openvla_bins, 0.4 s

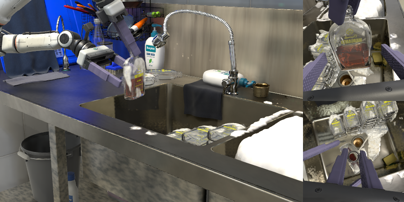R -54 -155 1303, 45 80 40, 36 25 -90, 26. L -70 -71 1335, 79 51 -33, -50 24 -83, 122. Camera 646, 0 -96 -27

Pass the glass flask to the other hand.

128 128 128 128 128 128 0 151 142 119 128 128 128 243
